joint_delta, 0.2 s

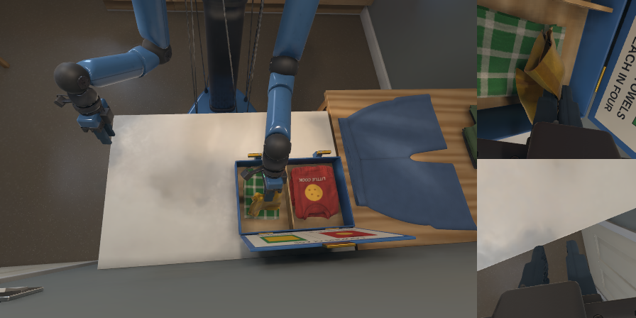R joints 34 2 124 11 -111 -115, 416 -399 197, 30 1 -95, 95 -8 30, 24. L joints -12 15 90 -6 -77 103, 623 122 127, 48 1 -88, 88 1 48, 6. Torso joints 733. Base. Camera 751 -47 947, -31 9 -95, 6 100 7

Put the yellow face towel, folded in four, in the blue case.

L497489513502482502498 B500500500
